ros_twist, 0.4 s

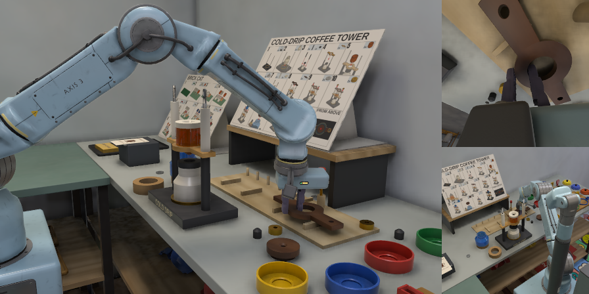R 638 -204 835, 7 14 -99, 89 -45 0, 19. Camera 115 -840 1146, 48 85 -21, 87 -49 0

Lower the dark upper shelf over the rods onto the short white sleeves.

twist: {linear: {x: 0.000, y: 0.000, z: 0.015}, angular: {x: 0.00, y: 0.00, z: 0.00}}
gripper: {position: 0.009}
